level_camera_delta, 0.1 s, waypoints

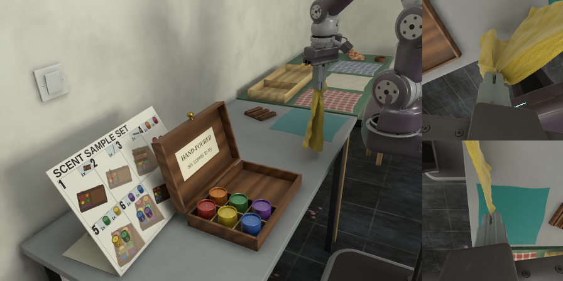R 389 360 1250, -4 100 -5, -93 -2 36, 1. L 317 357 1060, 0 100 0, 92 0 39, 2. Base. Camera 650, -3 45 89, 100 6 0

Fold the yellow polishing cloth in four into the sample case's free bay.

R504500498499500499499 L504500499501494499501 B500500500
